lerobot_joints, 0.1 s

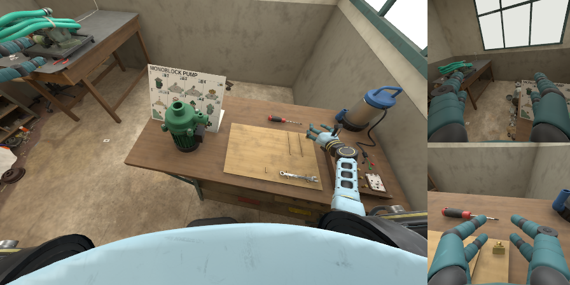R joints 0 24 31 69 80 -31 23, 535 -569 87, 92 -11 -37, -12 -99 0, 39, tips 19 -27 131, 19 27 131, -19 27 131, -19 -28 131. L joints -7 47 47 137 -128 60 -83, 477 425 528, 100 4 -7, 3 -99 -14, 112, tips 19 66 131, 19 -66 131, -19 -66 131, -19 66 131. Torso joints 768. Base. Camera 121 -5 674, 53 -4 -84, -8 -100 0
{"right_j1.pos": 0.1, "right_j2.pos": 24.2, "right_j3.pos": 30.8, "right_j4.pos": 69.5, "right_j5.pos": 79.8, "right_j6.pos": -31.3, "right_j7.pos": 23.4, "right_grip.pos": 35, "right_thumb_x.pos": 18.6, "right_thumb_y.pos": -27.3, "right_thumb_z.pos": 131.2, "right_index_x.pos": 18.6, "right_index_y.pos": 27.4, "right_index_z.pos": 131.1, "right_middle_x.pos": -18.6, "right_middle_y.pos": 27.3, "right_middle_z.pos": 131.2, "right_ring_x.pos": -18.6, "right_ring_y.pos": -27.7, "right_ring_z.pos": 131.2, "left_j1.pos": -6.9, "left_j2.pos": 47.3, "left_j3.pos": 46.8, "left_j4.pos": 136.8, "left_j5.pos": -127.8, "left_j6.pos": 59.9, "left_j7.pos": -83.3, "left_grip.pos": 100, "left_thumb_x.pos": 18.6, "left_thumb_y.pos": 66.1, "left_thumb_z.pos": 131.0, "left_index_x.pos": 18.6, "left_index_y.pos": -66.1, "left_index_z.pos": 131.0, "left_middle_x.pos": -18.6, "left_middle_y.pos": -66.1, "left_middle_z.pos": 131.0, "left_ring_x.pos": -18.6, "left_ring_y.pos": 66.1, "left_ring_z.pos": 131.0, "t1.pos": 768.2, "forward.pos": 0.0, "left.pos": 0.0, "turn_left.pos": 0.0}

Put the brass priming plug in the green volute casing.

{"right_j1.pos": 0.5, "right_j2.pos": 23.7, "right_j3.pos": 30.8, "right_j4.pos": 68.3, "right_j5.pos": 80.4, "right_j6.pos": -30.7, "right_j7.pos": 21.9, "right_grip.pos": 35, "right_thumb_x.pos": 18.6, "right_thumb_y.pos": -27.4, "right_thumb_z.pos": 131.2, "right_index_x.pos": 18.6, "right_index_y.pos": 28.0, "right_index_z.pos": 131.3, "right_middle_x.pos": -18.6, "right_middle_y.pos": 27.8, "right_middle_z.pos": 131.4, "right_ring_x.pos": -18.6, "right_ring_y.pos": -28.3, "right_ring_z.pos": 131.3, "left_j1.pos": -6.9, "left_j2.pos": 47.3, "left_j3.pos": 46.8, "left_j4.pos": 136.8, "left_j5.pos": -127.8, "left_j6.pos": 59.9, "left_j7.pos": -83.3, "left_grip.pos": 100, "left_thumb_x.pos": 18.6, "left_thumb_y.pos": 66.1, "left_thumb_z.pos": 131.0, "left_index_x.pos": 18.6, "left_index_y.pos": -66.2, "left_index_z.pos": 131.0, "left_middle_x.pos": -18.6, "left_middle_y.pos": -66.2, "left_middle_z.pos": 131.0, "left_ring_x.pos": -18.6, "left_ring_y.pos": 66.2, "left_ring_z.pos": 131.0, "t1.pos": 768.2, "forward.pos": 0.1, "left.pos": 0.1, "turn_left.pos": 0.0}
